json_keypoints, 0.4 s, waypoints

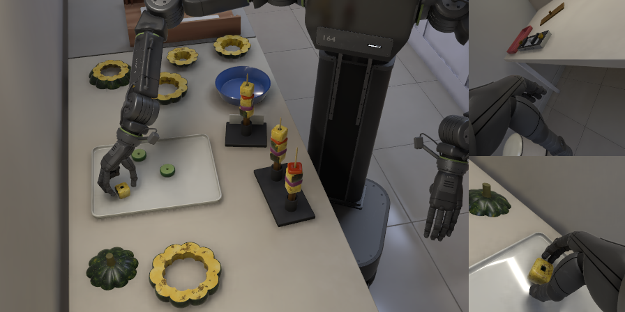R 585 -464 827, 20 21 -96, 74 -68 0, 43, tips 13 11 104, 20 67 105, 5 67 105, -8 34 56, -18 33 50. L 502 260 886, 0 0 -100, -100 0 0, 81, tips 13 10 103, 18 -89 104, 3 -90 105, -11 -90 102, -24 -88 86. Base. Camera 1397 91 1850, -68 -22 -70, -31 95 0
{"right": {"points": [561.1, -490.1, 941.7, 561.3, -443.1, 826.9, 607.8, -485.9, 826.8], "thumb": [12.8, 11.1, 104.5], "index": [19.7, 66.6, 105.1], "middle": [5.3, 67.2, 104.8], "ring": [-8.0, 33.9, 55.6], "little": [-17.6, 32.7, 50.2]}, "left": {"points": [502.5, 259.5, 1006.4, 451.9, 259.5, 886.5, 552.5, 259.6, 886.2], "thumb": [12.7, 10.4, 103.3], "index": [17.7, -89.0, 104.3], "middle": [3.4, -89.5, 105.2], "ring": [-10.5, -90.1, 102.1], "little": [-23.6, -87.9, 85.7]}, "base": [0.0, 0.0, 0.000]}

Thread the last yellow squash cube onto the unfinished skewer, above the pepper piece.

{"right": {"points": [561.2, -490.8, 939.8, 572.6, -454.1, 824.9, 596.6, -476.2, 824.9], "thumb": [12.8, 18.9, 104.7], "index": [19.3, 58.0, 105.4], "middle": [5.3, 58.5, 105.1], "little": [-17.4, 32.7, 50.3]}, "left": {"points": [502.4, 259.4, 1006.4, 451.9, 259.3, 886.5, 552.5, 259.4, 886.3]}, "base": [0.2, -0.2, 0.000]}
